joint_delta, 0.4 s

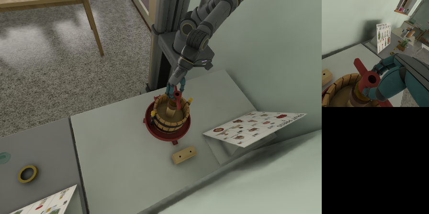R joints -44 35 -94 114 45 32 18, 439 -275 326, 33 5 -94, 18 -98 0, 30, tips 12 16 104, 19 60 105, 6 58 105. Torso joints 575. Base. Camera 693 -522 832, -39 28 -88, 40 91 11

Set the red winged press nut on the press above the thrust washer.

R502501502499501501499509t500495500i500506500m500506500 B500500500
